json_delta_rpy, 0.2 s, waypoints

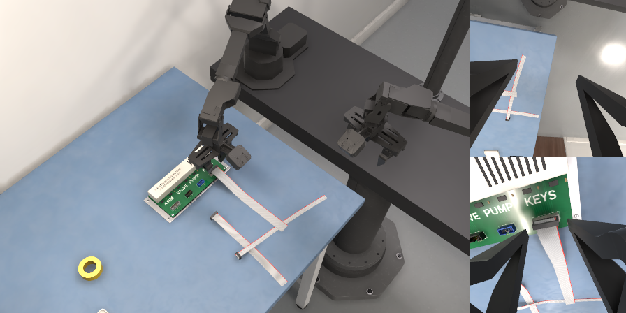R 488 -280 49, -1 1 -100, -100 -1 1, 44. L 288 44 197, 2 4 -100, 9 99 4, 66. Camera 1034 296 1217, -42 -39 -82, -67 74 0

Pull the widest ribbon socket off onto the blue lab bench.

{"right": {"position": {"x": -0.2, "y": 0.0, "z": -1.8}, "rotation": {"roll": 0.1, "pitch": 0.0, "yaw": 0.1}, "grip": 0.68}, "left": {"position": {"x": 0.1, "y": -0.1, "z": -0.2}}}
